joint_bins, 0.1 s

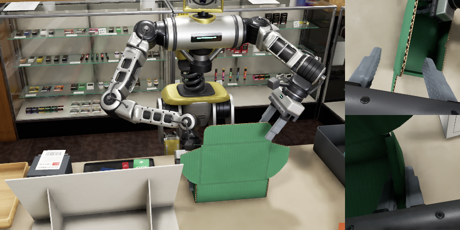R joints 43 30 -66 98 21 -76 64, 515 -119 31, 55 -1 -83, -3 -100 0, 9. L joints 75 19 -50 61 85 -96 -54, 567 75 257, -2 -50 -87, -100 3 0, 60. Torso joints 445. Base. Camera 1477 -344 818, -87 14 -47, 15 99 0

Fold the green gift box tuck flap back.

128 128 128 128 128 128 128 0 127 125 127 127 127 130 129 139 128 128 128 128
